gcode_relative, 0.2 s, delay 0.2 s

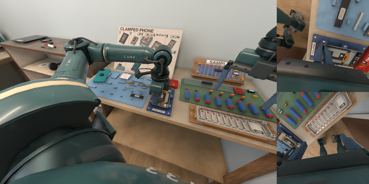R 478 38 176, 0 0 -100, 0 -100 0, 110. L 384 273 41, 0 0 -100, 88 47 0, 6. Base. Head 48 40. Camera 85 63 390, 51 57 -64, 74 -67 0

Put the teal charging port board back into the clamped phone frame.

T2 G91 G1 X-0.3 Y0.3 Z-1.7 A0.0 B0.0 C0.0 S0.1
